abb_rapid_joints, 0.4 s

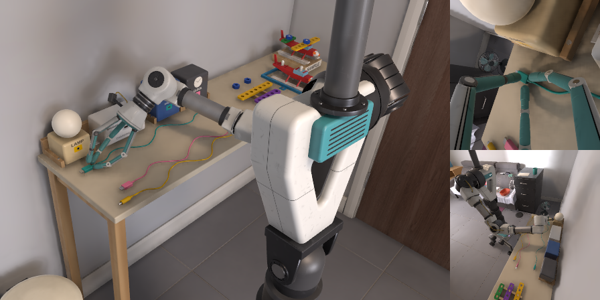R joints 44 12 -29 68 -112 76 -64, 649 102 21, 9 73 -68, -9 -67 -73, 15, tips 0 -14 199, 12 7 200, -12 7 200. Torso joints 285. Base. Camera -318 578 831, 56 -59 -58, -68 -73 8
MoveAbsJ [43.9,11.8,-28.5,67.8,-111.9,76.0,-64.0], vmax, fine, tool0;
g_MoveTo 15.0;
Set_thumb [0.0,-14.0,199.3];
Set_index [11.9,6.9,199.8];
Set_middle [-12.2,6.9,199.8];
Set_torso [284.6];
Set_base [0.0,0.0,0.0];

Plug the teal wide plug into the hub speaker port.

MoveAbsJ [43.8,11.4,-28.7,66.1,-111.8,74.9,-65.4], vmax, fine, tool0;
g_MoveTo 14.7;
Set_thumb [0.0,-14.0,199.8];
Set_index [11.7,6.9,199.9];
Set_middle [-12.1,6.8,199.9];
Set_base [0.1,-0.1,0.0];
